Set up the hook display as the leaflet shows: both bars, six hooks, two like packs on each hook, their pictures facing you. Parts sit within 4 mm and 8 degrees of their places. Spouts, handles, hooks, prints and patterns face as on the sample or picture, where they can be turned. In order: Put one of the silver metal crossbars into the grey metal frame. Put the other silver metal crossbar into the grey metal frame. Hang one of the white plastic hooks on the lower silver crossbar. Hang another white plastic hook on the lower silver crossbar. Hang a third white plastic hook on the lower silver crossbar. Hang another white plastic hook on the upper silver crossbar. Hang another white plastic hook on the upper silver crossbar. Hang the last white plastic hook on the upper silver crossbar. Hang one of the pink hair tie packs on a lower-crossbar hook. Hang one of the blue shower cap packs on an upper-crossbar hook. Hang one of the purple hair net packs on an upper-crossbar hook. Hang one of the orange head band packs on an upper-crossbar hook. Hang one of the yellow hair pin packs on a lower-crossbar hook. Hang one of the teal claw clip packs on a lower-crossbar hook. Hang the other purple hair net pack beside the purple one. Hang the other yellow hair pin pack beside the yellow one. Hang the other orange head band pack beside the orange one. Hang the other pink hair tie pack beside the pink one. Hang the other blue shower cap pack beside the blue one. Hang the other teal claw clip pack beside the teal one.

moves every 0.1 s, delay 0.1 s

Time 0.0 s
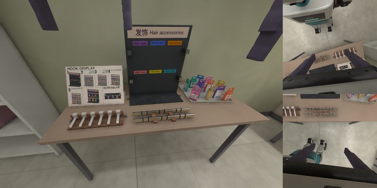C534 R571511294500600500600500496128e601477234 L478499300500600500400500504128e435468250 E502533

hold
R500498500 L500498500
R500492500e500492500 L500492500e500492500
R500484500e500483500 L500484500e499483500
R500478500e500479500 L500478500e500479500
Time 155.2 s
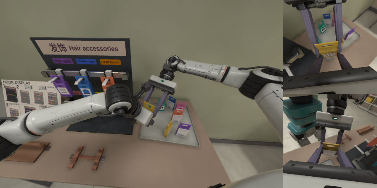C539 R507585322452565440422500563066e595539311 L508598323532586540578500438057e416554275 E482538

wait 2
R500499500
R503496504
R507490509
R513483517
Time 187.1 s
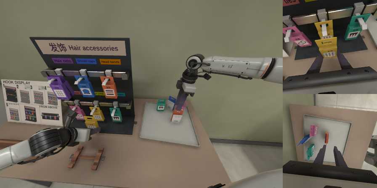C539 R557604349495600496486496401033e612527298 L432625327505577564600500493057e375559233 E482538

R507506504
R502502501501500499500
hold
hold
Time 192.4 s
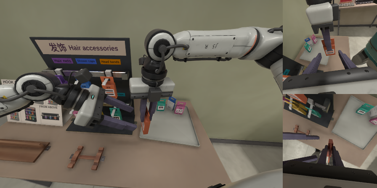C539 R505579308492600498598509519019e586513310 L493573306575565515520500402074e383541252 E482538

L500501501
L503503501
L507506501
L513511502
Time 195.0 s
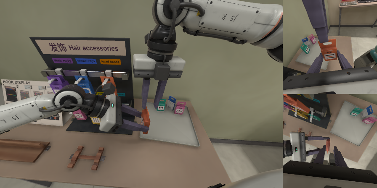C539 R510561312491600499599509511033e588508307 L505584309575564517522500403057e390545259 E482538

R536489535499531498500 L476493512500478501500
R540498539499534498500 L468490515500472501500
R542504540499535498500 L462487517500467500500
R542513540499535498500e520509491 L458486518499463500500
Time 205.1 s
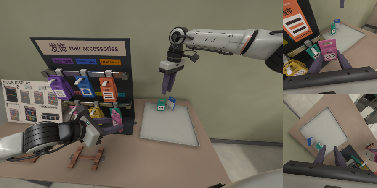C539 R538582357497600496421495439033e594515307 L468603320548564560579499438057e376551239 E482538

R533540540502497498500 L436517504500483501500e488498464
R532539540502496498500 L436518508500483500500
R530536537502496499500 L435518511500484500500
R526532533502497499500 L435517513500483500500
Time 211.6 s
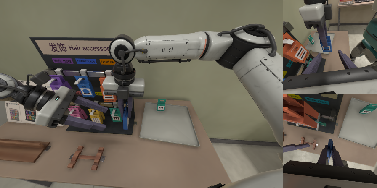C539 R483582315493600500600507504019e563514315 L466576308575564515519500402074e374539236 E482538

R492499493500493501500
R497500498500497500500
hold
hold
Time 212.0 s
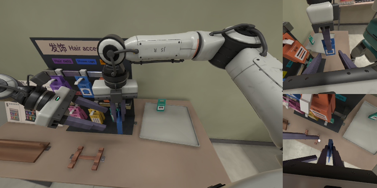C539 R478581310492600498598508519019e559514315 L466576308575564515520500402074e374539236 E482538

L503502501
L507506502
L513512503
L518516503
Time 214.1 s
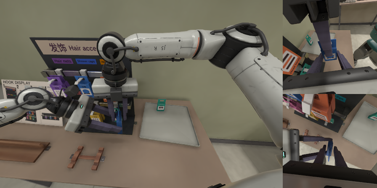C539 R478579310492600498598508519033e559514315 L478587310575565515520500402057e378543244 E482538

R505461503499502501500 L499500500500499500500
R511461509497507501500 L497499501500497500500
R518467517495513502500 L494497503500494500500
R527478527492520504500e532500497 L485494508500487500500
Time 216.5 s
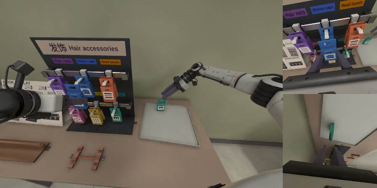C539 R538607379436577503496500400033e603544306 L431570328505564576600500493057e371528227 E482538

hold
R500504500e499498501 L500500503500499500500
R500510500500499500500 L500499507
R500518500 L501498513
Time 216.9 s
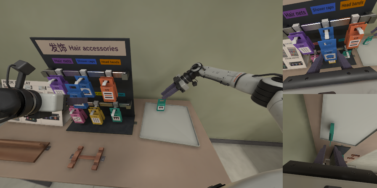C539 R539608379436577503496500400033e603543306 L431570329505564576600500494057e371528228 E482538

R500525500500499500500 L501497517
R500531501500499500500 L502496519
R499532500500499500500 L502495520e507492514
R500526500500499500500 L501498515e507494512
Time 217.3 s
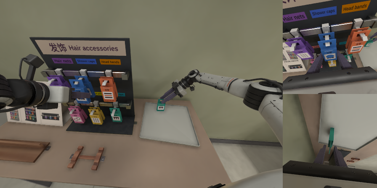C539 R538620379436577501498500400033e600548307 L432569337505564576600500494057e374527233 E482538

R500518500 L500501509
R500510500 L500503506
R500504500 L500503505
L500503503
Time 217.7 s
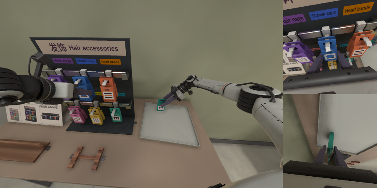C539 R538626379436576501498500400033e597552308 L432569341505564576600500494057e375526237 E482538

hold
hold
L500500499
R500500500500500500481 L500501499500500500517
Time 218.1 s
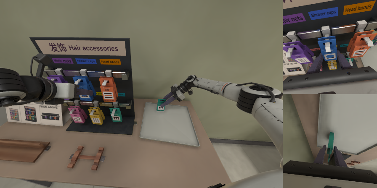C539 R538626379436577501498500400033e597552308 L432570342505564577600500494057e375527237 E482538

hold
hold
hold
hold
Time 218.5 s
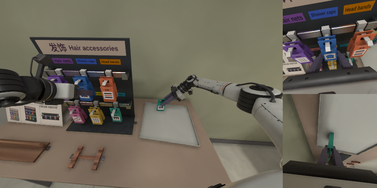C539 R538626379436577501498500400019e597552308 L432570341505564577600500494070e375527237 E482538

hold
R500499500 L500499499
R500494500 L500498495
R500486500 L500496490
R500472500 L500494481
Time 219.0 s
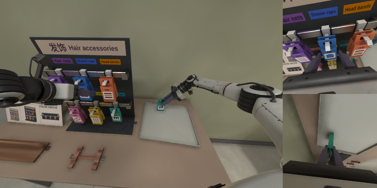C539 R538625379436577501498500400019e598552308 L432570340505564577600500494074e375527236 E482538

R500460500 L501493474499500500500
R500450499 L511494473499501500500
R499446498e509475496 L523497476498502500500
R494449493499501500500e510476494 L539502482497504501500
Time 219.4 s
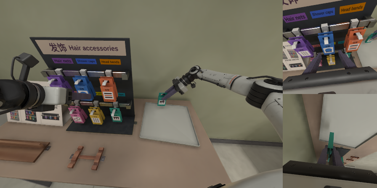C539 R538609379436577501498500400019e602545307 L434567330505565576600500493074e373526231 E482538

R488455485498503500500e514480489 L552507486496506501500
R479465473498506501500 L560509489496506500500e526487542
R472474463497509501500 L563510492495507500500e533487546
R467480456497510501500 L564509498495507501500e539489548
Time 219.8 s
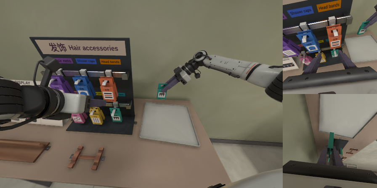C539 R533589372436577504493499400019e609535302 L456569323510568572599500486074e380521244 E482538

R464483452496511501500 L563509504496507501500e544493546
R464485453496511501500 L563509510496507500500e549496542
R467486457497509501500 L562509514496507500500e550500537
R475490467497507501500 L556508514497506500500e546502529
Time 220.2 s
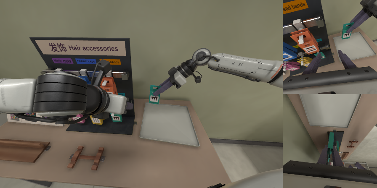C539 R518581352437577512476495403019e616531294 L484573325516574566597500476074e400518264 E482538

R483493477497505501500 L547506512498505500500e539502521
R490496487 L532504509499504500500
L518502506499503500500
L507501503
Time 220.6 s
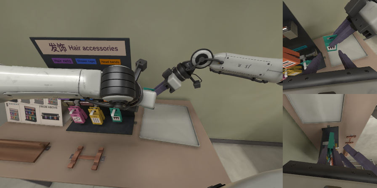C539 R509577341437577514468492406019e616529294 L504576330520577561595500469074e417518274 E482538

hold
hold
hold
hold
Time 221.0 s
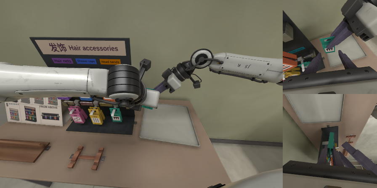C539 R509577341437576514468491406019e616529294 L506577330521577560595500468074e419519275 E482538

L501503502
L502507506
L503513511
L505518514500499500500
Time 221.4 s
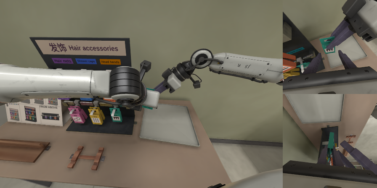C539 R509577341437576514468491406019e616529294 L507579332521577561595500468074e419520275 E482538

L506521516
L505520516
L503515512
L502508507500500500479
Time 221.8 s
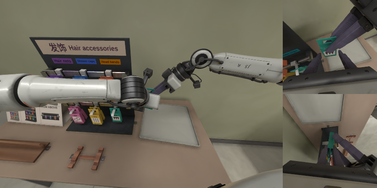C539 R509577341437576514468491406019e616529294 L509588339520577560595500469074e423525278 E482538

L501503503
hold
hold
R500500500500501500500 L500500499
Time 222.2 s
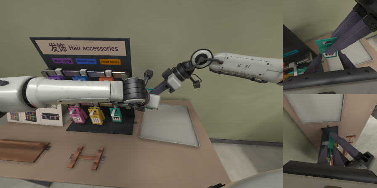C539 R509577341437576514468491406019e616529294 L510589340520577560595500468059e425527279 E482538

hold
R500500500500501500514
hold
L500500500
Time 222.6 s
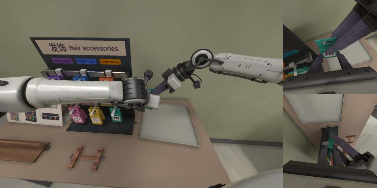C539 R509577341437576514468491406019e616529294 L510589340520577560595500468057e424527279 E482538

hold
R501499500
R504495499
R509488498
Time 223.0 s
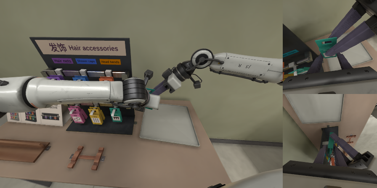C539 R510577341437576514468491406033e617529293 L510589340520577560595500469057e425527279 E482538

R519478495
R527470493
R534469489 L497502499500499500500
R538473486 L492506497
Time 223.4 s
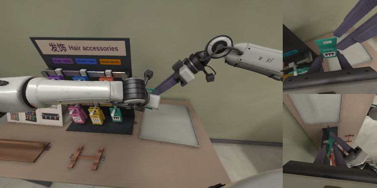C539 R519566339437576515467491406033e621529288 L510589340520577560595500469057e425527279 E482538

R539481483500499500500 L482514494500497500500
R537488482500499500540 L471521491500495500500
R529493485 L460529488500494500500e470510490
R518497490 L453535486500493500500e466515487
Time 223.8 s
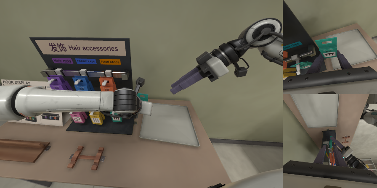C539 R536558332437576515468492406033e629534275 L499596337517577562597500474057e418530277 E482538

R507499496 L449538485500492500500e464519484
R502500499 L449538484500492500500e466519482
Re500499500 L451537484500493501500e469520480
L454535485500493501500e471520479
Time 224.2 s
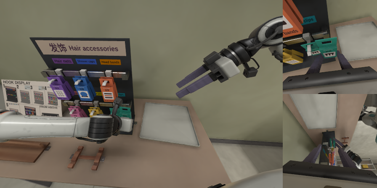C539 R539558330437576515468492406073e631536271 L477614330510576564599499485057e403538270 E482538

L462528488500494500500e479516482
L473520492500496500500
L485511495
L493504498500499501500
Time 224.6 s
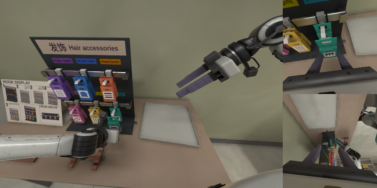C539 R539558330437576514468491406073e631536272 L462624325505576564600499492057e393545262 E482538

L498502500
hold
hold
hold
L500498503
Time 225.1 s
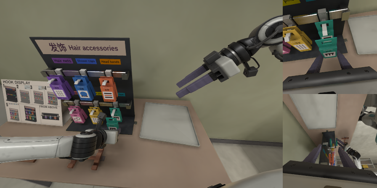C539 R539558330437576515468491406073e631536272 L461625325504577564600500493057e392545261 E482538

L500497507499499500500
L500497512
L501496516
L501495519
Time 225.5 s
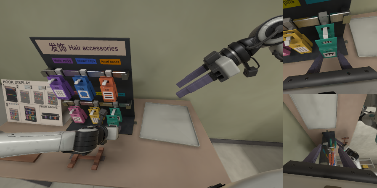C539 R539558330437576514468491406073e631536272 L461624329504577563600500494057e393545262 E482538

L501495520e508494507
L501498516e507495506
L501501509
L500504505
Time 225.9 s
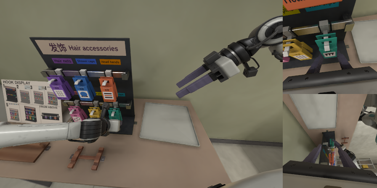C539 R539558330437576515468491406073e631536271 L462623337504577563600500494057e396543265 E482538

L500504504
L500502502
hold
L500500500
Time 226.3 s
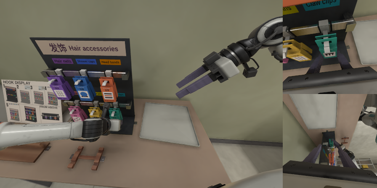C539 R539558330437576514468491406073e631536271 L462624338504577564600500494057e397544265 E482538

hold
hold
L500501500
L500501500500500500517
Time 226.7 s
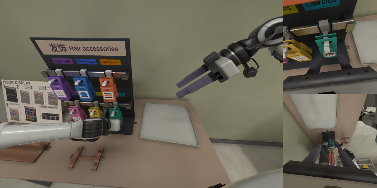C539 R539558330437576514468491406073e631536271 L462624338504577564600500494057e397544265 E482538

L500501500
hold
hold
hold
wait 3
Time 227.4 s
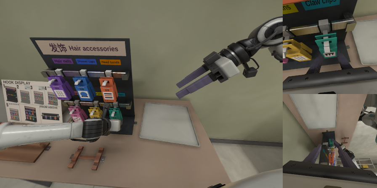C539 R539558330437576514468491406073e631536271 L462625338504577564600500494058e397544265 E482538

hold
L500498496
L499496490
L499492482
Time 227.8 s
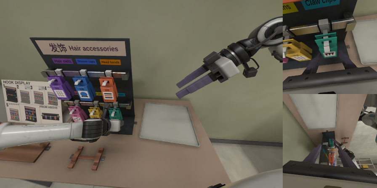C539 R539558330437576514468491406073e631536271 L462625337504577564600500494074e396544265 E482538

L499490475
L498489471497500501500e491489493
L498488469493500501500e493483495
Re500499499 L498489468488500501500e495479495
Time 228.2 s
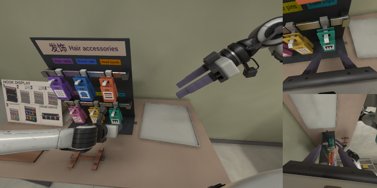C539 R539558330437576514468491406073e631536272 L461620327504578563600500494074e392541262 E482538

L498490470485500501500e498479497
L499494479489500501500e498485498
L500497490494500500500
L499499497
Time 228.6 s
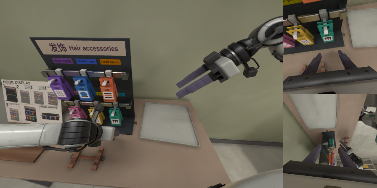C539 R539558330437576514468491406073e631536271 L460616315503587548600501494074e391534260 E482538

hold
hold
hold
hold
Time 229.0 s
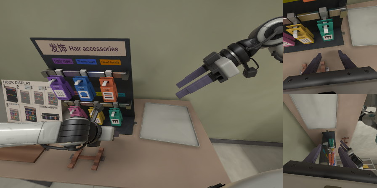C539 R539558330437576515468491406073e631536271 L460616314503589546600500494074e391533260 E482538

hold
hold
hold
hold
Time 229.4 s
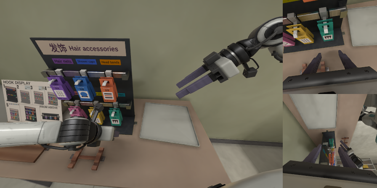C539 R539558330437576514468491406073e631536271 L460616314503589546600500494074e391533260 E482538

hold
hold
hold
hold
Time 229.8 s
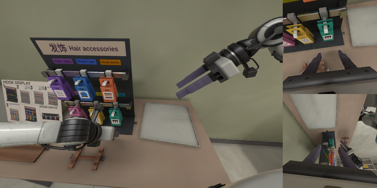C539 R539558330437576514468491406073e631536271 L460616314503589546600500494074e391533260 E482538

done
